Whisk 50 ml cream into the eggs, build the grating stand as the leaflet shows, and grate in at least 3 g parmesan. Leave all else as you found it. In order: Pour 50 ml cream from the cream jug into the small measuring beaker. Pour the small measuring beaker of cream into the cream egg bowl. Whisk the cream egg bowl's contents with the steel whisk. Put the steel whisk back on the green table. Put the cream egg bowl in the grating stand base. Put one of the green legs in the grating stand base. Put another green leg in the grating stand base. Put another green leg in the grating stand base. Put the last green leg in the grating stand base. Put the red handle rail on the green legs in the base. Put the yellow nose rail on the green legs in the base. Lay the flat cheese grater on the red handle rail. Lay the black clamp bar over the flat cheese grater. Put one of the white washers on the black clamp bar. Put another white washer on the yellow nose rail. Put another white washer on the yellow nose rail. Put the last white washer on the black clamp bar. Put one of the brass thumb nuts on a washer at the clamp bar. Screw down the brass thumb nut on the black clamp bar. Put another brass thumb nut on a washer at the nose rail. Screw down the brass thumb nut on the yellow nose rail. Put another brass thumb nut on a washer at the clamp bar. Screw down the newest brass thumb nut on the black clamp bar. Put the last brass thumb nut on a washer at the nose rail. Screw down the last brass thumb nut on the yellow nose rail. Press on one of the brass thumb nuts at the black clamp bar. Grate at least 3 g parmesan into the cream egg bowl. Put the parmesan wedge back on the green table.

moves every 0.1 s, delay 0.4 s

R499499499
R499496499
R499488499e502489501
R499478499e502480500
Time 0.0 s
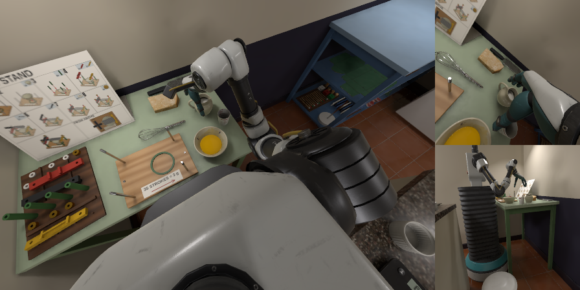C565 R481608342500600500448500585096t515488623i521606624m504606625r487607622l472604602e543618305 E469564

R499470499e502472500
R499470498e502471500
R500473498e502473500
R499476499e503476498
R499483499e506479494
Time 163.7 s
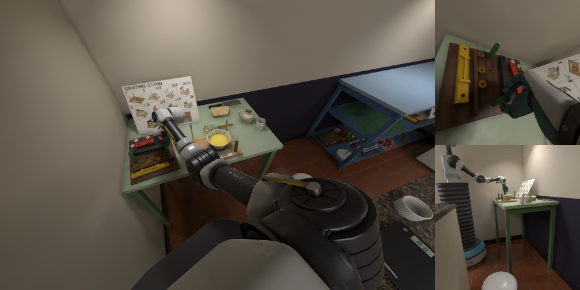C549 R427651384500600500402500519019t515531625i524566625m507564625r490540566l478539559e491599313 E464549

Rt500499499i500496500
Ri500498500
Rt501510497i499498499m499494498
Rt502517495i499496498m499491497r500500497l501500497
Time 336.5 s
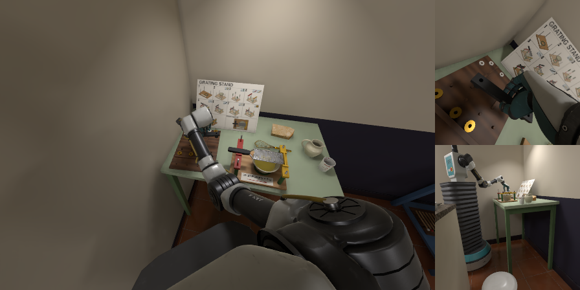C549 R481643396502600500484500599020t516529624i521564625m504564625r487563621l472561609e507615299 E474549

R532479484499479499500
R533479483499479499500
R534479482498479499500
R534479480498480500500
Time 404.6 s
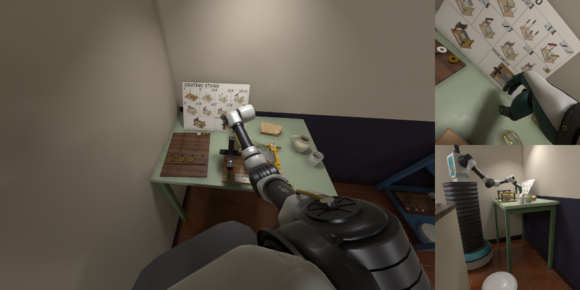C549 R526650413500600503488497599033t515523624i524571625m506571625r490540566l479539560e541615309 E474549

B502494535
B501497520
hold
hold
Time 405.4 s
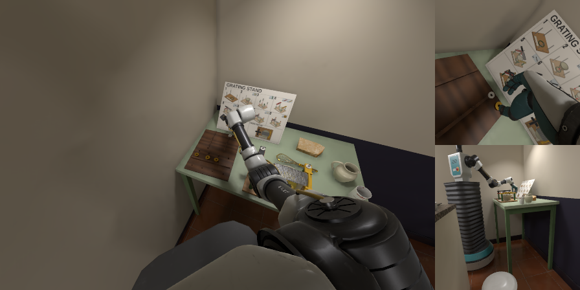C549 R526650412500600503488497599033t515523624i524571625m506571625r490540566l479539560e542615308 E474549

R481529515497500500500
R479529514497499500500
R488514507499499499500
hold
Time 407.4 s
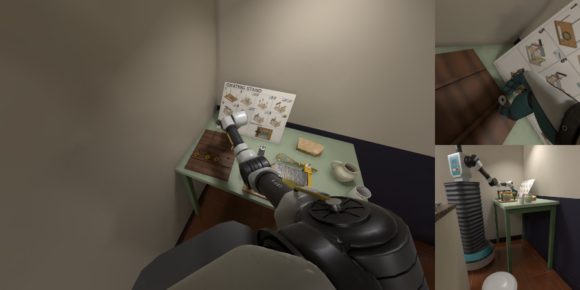C549 R521665417500600499487501599033t515523624i524571625m506571625r490540566l479539560e533610314 E474549

Rt500505500i500495500m500495500
hold
Rt500505500i500495500m500495500
Rt500505500i500495500m500495500
Rt500505500i500495500m500499500
Rt500505500i500495500
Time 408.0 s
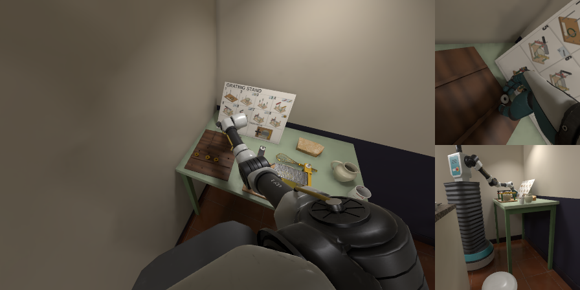C549 R521666417500600500487500599031t515524624i524570625m506570625r490540566l479539560e533610314 E474549

Rt501505500i500495500
Rt501506500i500494500
Rt501504499i500498499m500498499l500500499
Rt502508497i499497498m500495498r500500499l500500498
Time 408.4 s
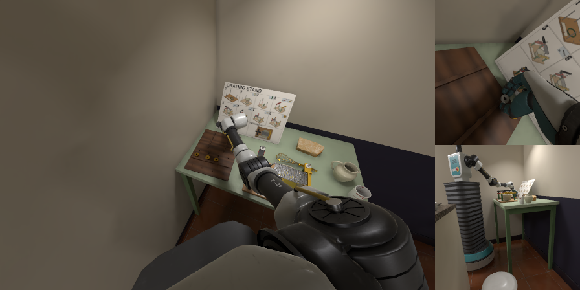C549 R521666417500600500487500599019t514530625i524563626m506566626r490540566l479539560e533610314 E474549

Rt502511496i499496498m500494498r500500497l501500497
Rt502508498i499496499m500495499
Rt502507498i499495499r500500497l501501497
Rr500500497
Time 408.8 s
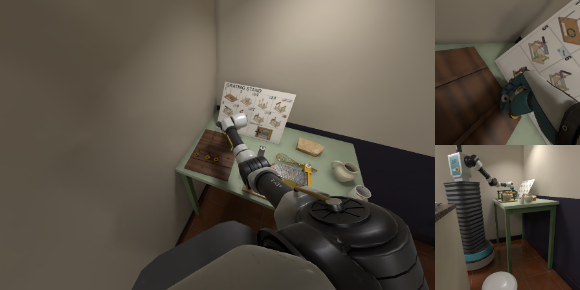C549 R521666417500600500487500599016t514532625i524560626m506566626r490540566l479539560e533610314 E474549

Rl500500498
Rr500500497l500500498
hold
R500497498r500501497l500501498
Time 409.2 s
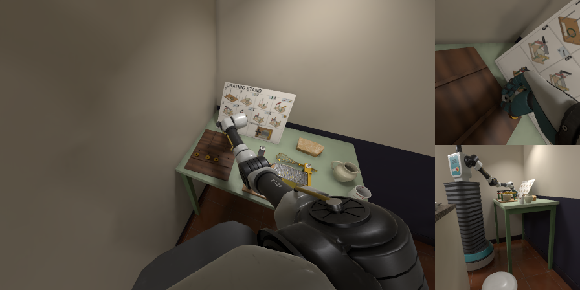C549 R521666417500600500487500599014t514533624i524561626m506564625r490540563l479539557e533610314 E474549

R500488498
R501478496
R505472484r500501499l500501499
R510473470
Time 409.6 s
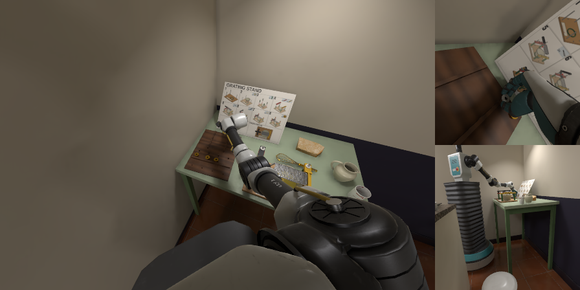C549 R521666417500600500487500599014t514533624i524560626m506564625r490540559l479540553e533610314 E474549

R516476455
R519477448t502509498i498494498r499501499l500500499
R515483458t502510497m500496498
R507490478t502511497i499493498m500495498
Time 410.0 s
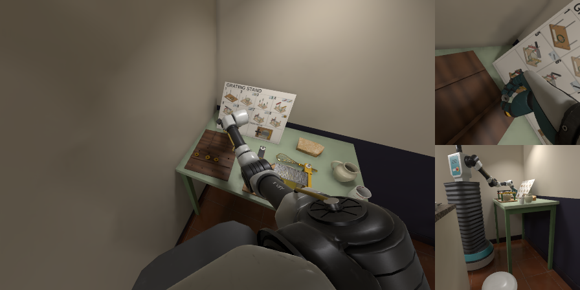C549 R522660414500600500487500599014t515533624i524560626m506564625r490541557l478541552e535612312 E474549

Rr500501499
Rt501507498i499495498m500498499
hold
hold
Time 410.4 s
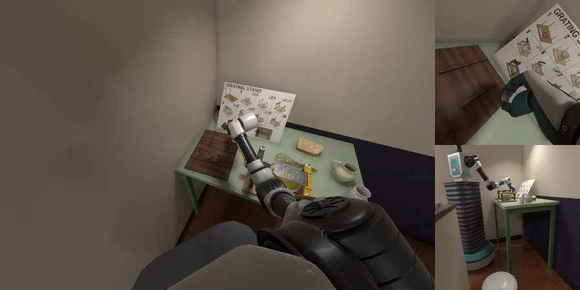C549 R528652398500600500487500599014t515533624i524560626m506563625r490542556l478541551e548623298 E474549

hold
R501498498
hold
hold
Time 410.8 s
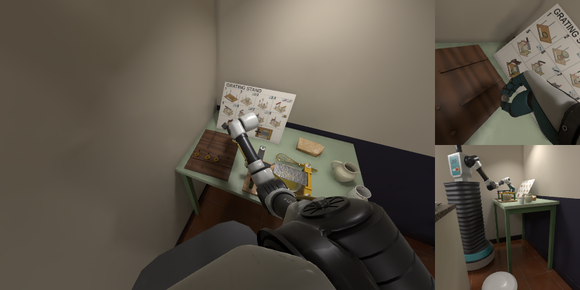C549 R528653398500600500487500599014t515533624i524560625m506564625r490543556l478541551e549623298 E474549

hold
B498502500
B492508499
B482518498
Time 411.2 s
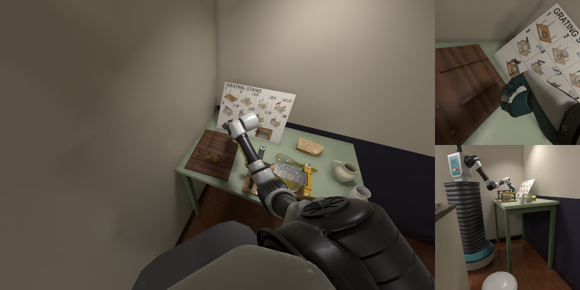C549 R528653398500600500487500599014t515533624i524560625m506564625r490543556l478541551e549623298 E474549

B473526497
R498495493 B469530497
B472528498
B479521498
B490510499
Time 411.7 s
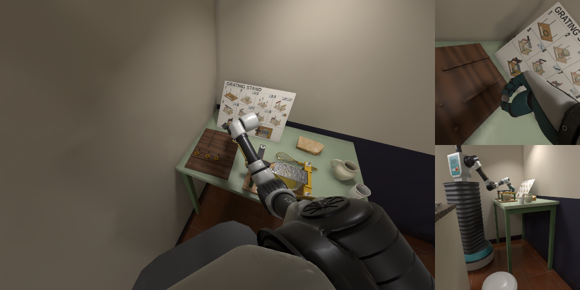C549 R527653396500600499487501599014t515533624i524560625m506564625r490543556l478541551e547623292 E474549

Rt500507498
hold
hold
hold
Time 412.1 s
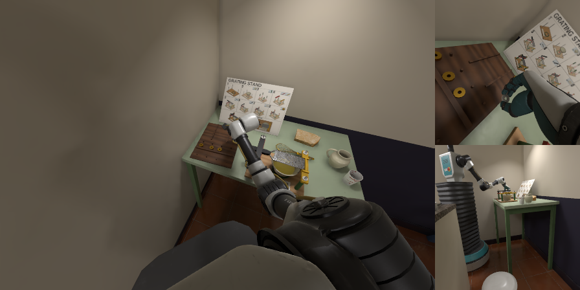C548 R529651399500600500487500599014t515533624i524560625m506564625r490543556l478541551e550623301 E474549

hold
hold
hold
hold
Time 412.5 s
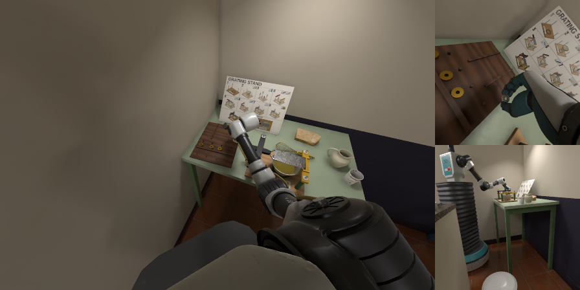C549 R528653397500600499487501599014t514533624i524560625m506564625r490543556l478541551e549623296 E474549

hold
hold
R499498499
R501489493499503497500
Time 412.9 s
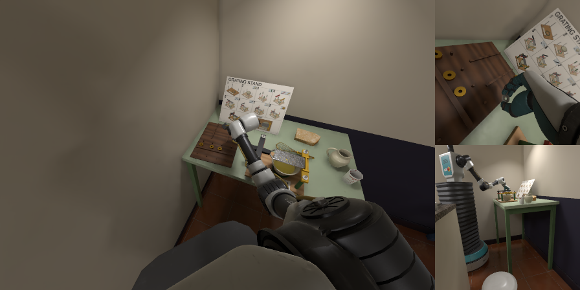C549 R528652398500600500487500599014t514533624i524560625m506564625r490543556l478541551e549623298 E474549

R506474484498508492500
R511461472497512490500
R515459461498514491500
R518463452499514494500t501509497m500497499
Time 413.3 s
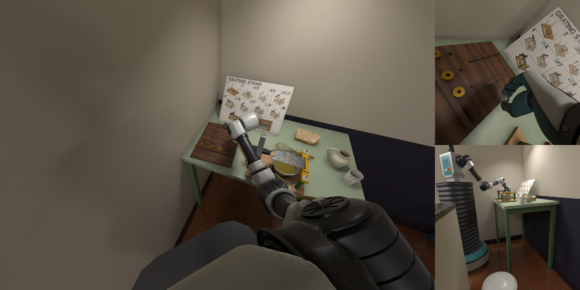C549 R528653398500600499488501599014t514533624i524560625m506564625r490543556l478541551e549623298 E474549

R520467446501514498500t502510497i499494498m500496499
R521471443502514501500t502511497
R521476442502514503500
R520480443502514505500
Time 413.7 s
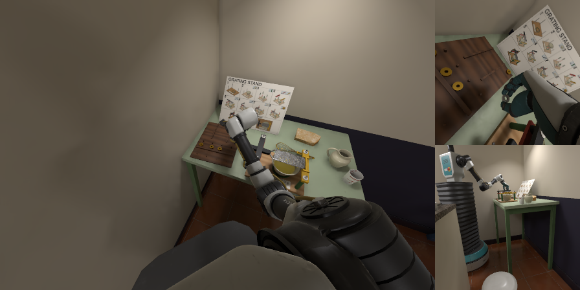C549 R532642389509599496500504600014t514533624i524560625m506564625r490543556l478541551e548624296 E474549

R519485446502513506500t502510497m500495498
R516491452502512505500
R512499460501511504500
R507502473501508503500
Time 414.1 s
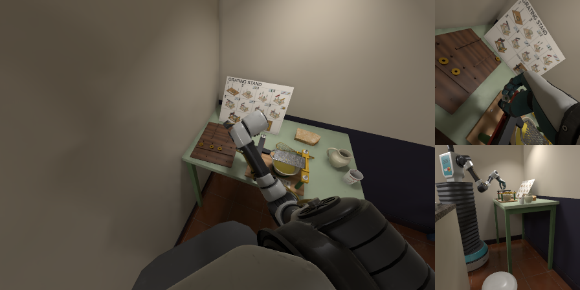C549 R541631367508600498520501598013t514534624i524560625m506564625r490543556l478541551e563627283 E474549

R503502486500505502500t502508498m500496499
R499500496t501506498i499495498m500497499
hold
Rt501507498i499496499
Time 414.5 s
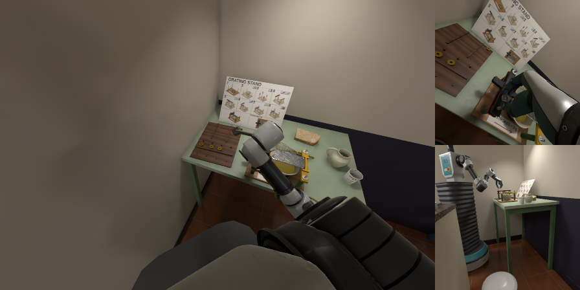C549 R546628352502600500534499594013t514534624i524560625m506564625r490543556l478541551e577624275 E474549

Rm500498499
hold
R497500500
hold
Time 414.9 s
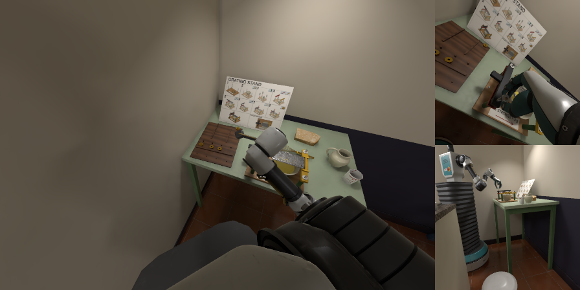C549 R547629349500600500538500593014t514533624i524560625m506564625r490543556l478541551e582622272 E474549

R496500501
hold
hold
hold
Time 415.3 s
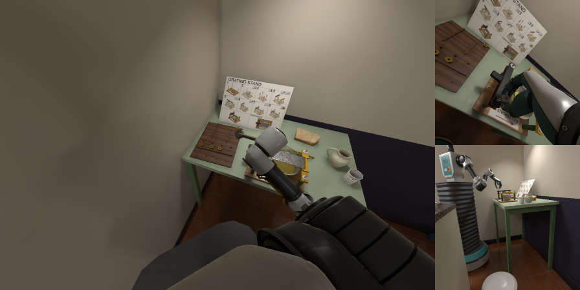C549 R547629349500600500538500593014t514533624i524560625m506564625r490543556l478541551e581622272 E474549

R497502499
R495505498
R495505498
hold
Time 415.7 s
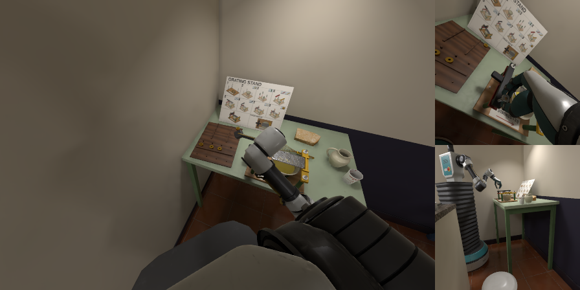C549 R547629349500600500538500593014t514533624i524560625m506564625r490543556l478541551e580623272 E474549

hold
hold
hold
R498501500
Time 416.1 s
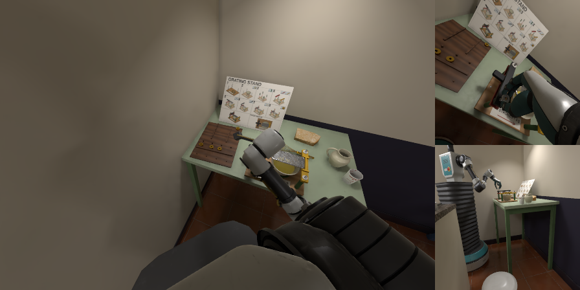C549 R546631348500600500538500593014t514533624i524560625m506564625r490543556l478541551e576625271 E474549

R498503500
R498505500
hold
hold
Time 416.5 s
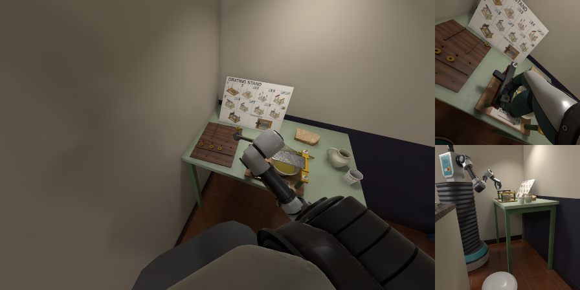C549 R546631348500600500538500593014t514533624i524560625m506564625r490543556l478541551e576625270 E474549

R498499500
hold
R498499500
R498501500
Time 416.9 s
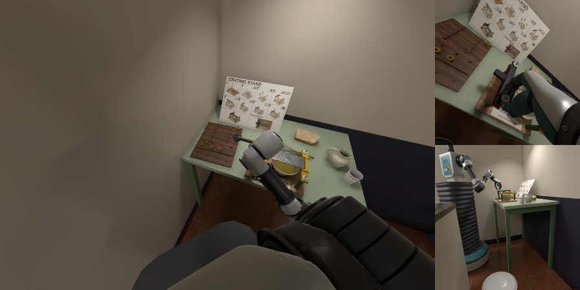C549 R546633349500600500538500593014t514533624i524560625m506564625r490543556l478541551e576626269 E474549

R498505500
R498507500
hold
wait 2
Rt501506499i500497499
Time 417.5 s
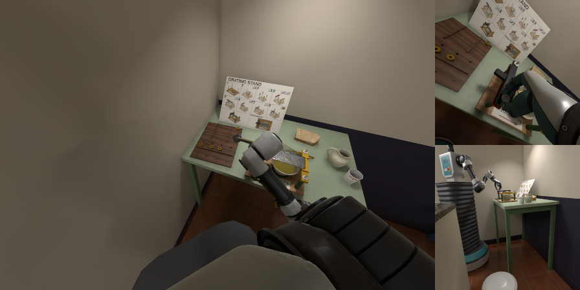C549 R546634349500600500538500593014t514533624i524560625m506564625r490543556l478541551e576626269 E474549

Rt500502500i500499500m500499500
Rt500499500i500501500m500501500
Rt500497500i500504500m500504500
Rt500495500i500506500m500506500
Rt501491500i500511500m500508500r500498504l500500503
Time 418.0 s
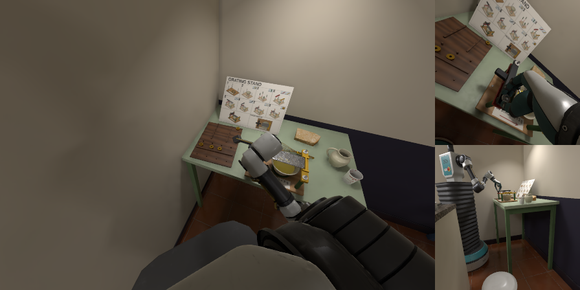C549 R546635349500600500538500593014t514533624i524560625m506564625r490543556l478541551e575626268 E474549

Rt501493500i500511500m500503500r500499504l500499503
Ri500509500r500498507l501498506
Ri500505500
Rr500500503l500500503
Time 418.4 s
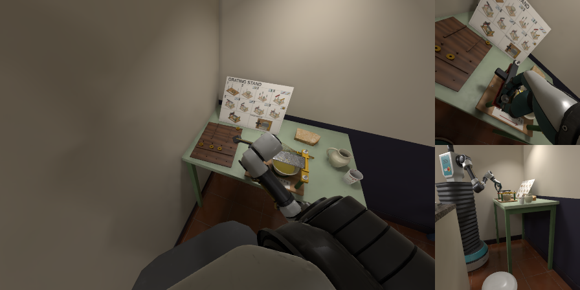C549 R546635349500600500538500593023t514529624i524564625m506569625r490543556l478541551e575626268 E474549

Ri499500500r500500502l500500502
Ri500499500r500500502
Ri500498500
Ri500498500r500500502l501500501
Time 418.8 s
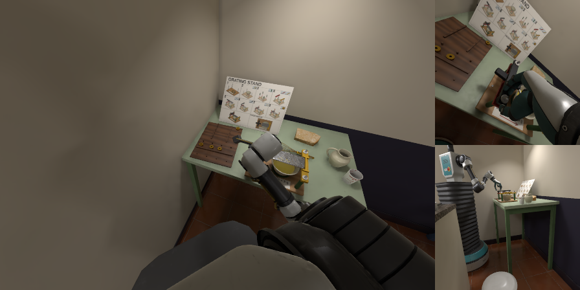C549 R546635349500600500538500593035t515523624i524574625m506571625r490540563l478539557e575626268 E474549

Ri500498500
Ri500498500
R498493499i500498500
R498481499i500498500
R499477500
R499483501
R498494500
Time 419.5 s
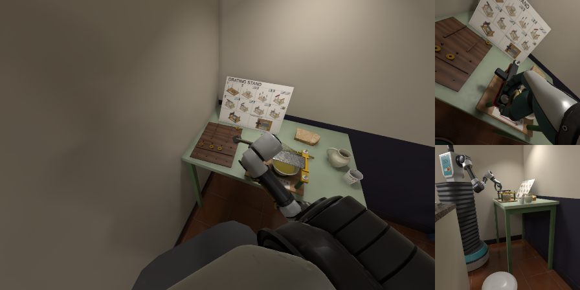C549 R546635349500600500538500593034t515523624i523572625m506571625r490541566l479539559e575626268 E474549

hold
hold
Ri500501500
Rt501496501i500506502m500496498
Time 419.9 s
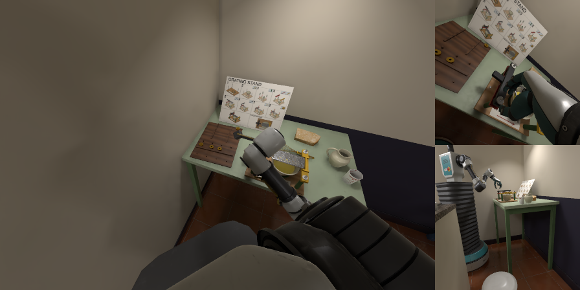C549 R546629349500600500538500593033t515523624i523571625m506571625r490541566l479540559e578624272 E474549

Rt500486502i497517503m499484487
Rt500474501i496527501m499475469
Rt500471498i495527497m500478460
Rt500479497i494517496m501490469
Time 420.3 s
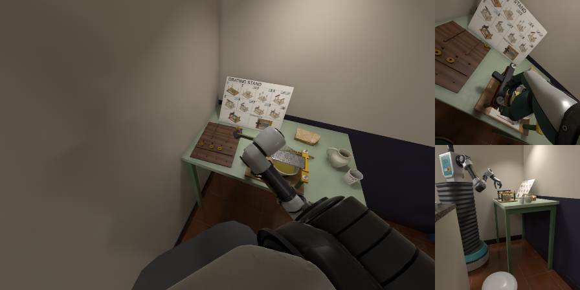C549 R546629348500600500538500593033t515523624i523571625m506571625r490541566l479540559e577625272 E474549

Rm501498481
Ri497503499m500500491
Rm500500495
R497499501500499499500t501505501i500494501
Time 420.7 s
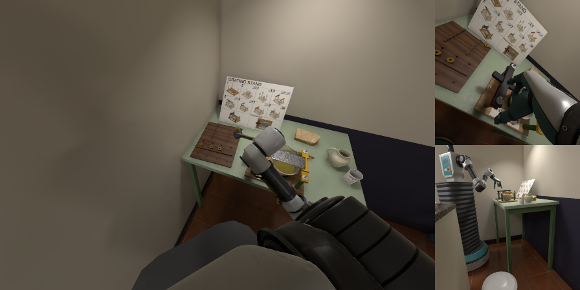C549 R546629349500600500538500593062t515495625i519601626m506544588r490541566l479540559e577625272 E474549

R493501504500493500500t501516501i500488501
R487504508500486500500t500515501i500484501
R480507513500481500500t500512500i500487500
R474510516500479500500t500511500i500487500
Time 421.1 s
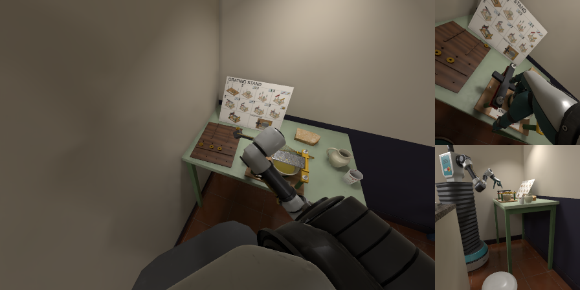C549 R546629349500600500538500593071t515489623i515605624m506544575r490541566l479540559e577625272 E474549

R469512520500479500500t500513500i500488500
R467513521500479500500t500512500i500489500
R465513522500480500500t500509500i500495500
R465513522500480500500t500502500i500496500
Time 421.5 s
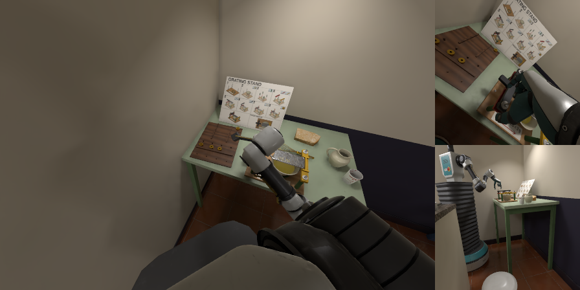C549 R540631353500600500517500598042t515507625i515585625m506544575r490541566l479540559e574626273 E474549

R466513523501480500500t500502500
R467513523501480500500i500497500r500500499
R467513522501480500500t500507499i500492499m500500498r500500498l500500499
R467513521500480500500t500502500i500498500m500500499r500499500l500499500
